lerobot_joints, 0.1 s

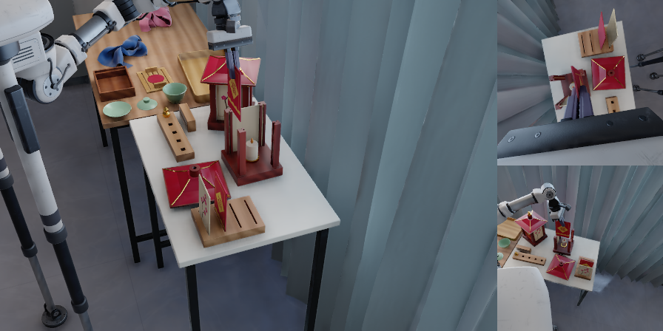R joints -17 103 71 93 65 90 30, 640 -336 347, -14 -33 -93, -92 39 0, 2. Torso joints 628. Camera -260 -1274 1090, 55 54 -63, 71 -71 1
{"j1.pos": -16.8, "j2.pos": 102.6, "j3.pos": 71.1, "j4.pos": 93.4, "j5.pos": 64.7, "j6.pos": 89.5, "j7.pos": 30.3, "grip.pos": 2, "t1.pos": 628.0}

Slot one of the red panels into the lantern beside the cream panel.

{"j1.pos": -17.1, "j2.pos": 101.4, "j3.pos": 72.5, "j4.pos": 94.5, "j5.pos": 65.8, "j6.pos": 88.6, "j7.pos": 30.3, "grip.pos": 0, "t1.pos": 628.0}
